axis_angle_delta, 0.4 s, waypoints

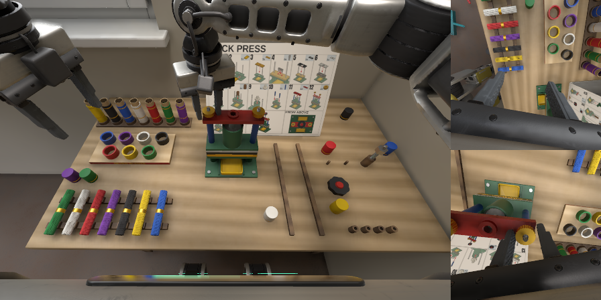R 441 41 227, 0 0 -100, -34 94 0, 37. L 344 259 309, -1 0 -100, 94 -33 -1, 70. Base. Head 0 55. Camera 112 0 535, 57 0 -82, 0 -100 0

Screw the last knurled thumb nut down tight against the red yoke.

right position: 0.0 0.0 0.0; rotation: 0.00 0.00 -1.00 27.6; gripper: 1.8
